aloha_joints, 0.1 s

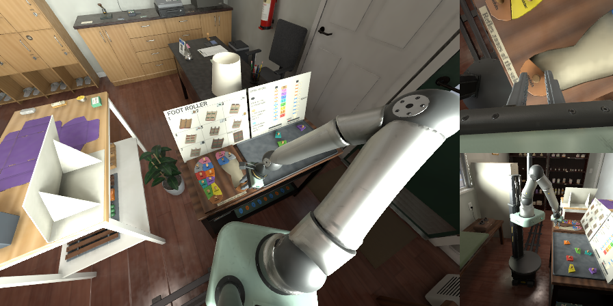R joints 37 44 53 142 -33 13 -65, 321 153 47, -11 43 -90, 97 26 1, 25. Torso joints 491. Base. Head 10 54. Camera 5 162 733, 58 10 -81, 17 -99 0
[0.652, 0.760, 0.923, 2.482, -0.574, 0.234, -1.136, 0.23, 0.491, 0.000, 0.000, 0.000, 0.169, 0.943]

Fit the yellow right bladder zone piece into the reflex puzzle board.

[0.737, 0.747, 1.012, 2.474, -0.546, 0.306, -1.158, 0.23, 0.491, 0.000, 0.000, 0.000, 0.169, 0.943]
